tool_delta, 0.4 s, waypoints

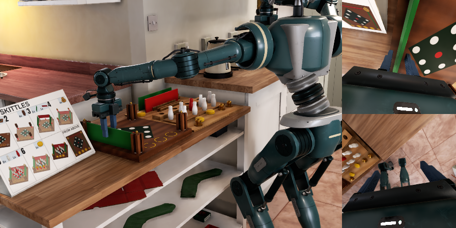R 462 246 1967, 0 100 0, 89 0 46, 110. L -251 490 1373, 0 100 0, 59 0 81, 33. Base. Camera 1295, -1 30 95, 100 4 0

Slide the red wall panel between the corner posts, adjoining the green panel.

R500500500 L500503463500500501500 B500500500
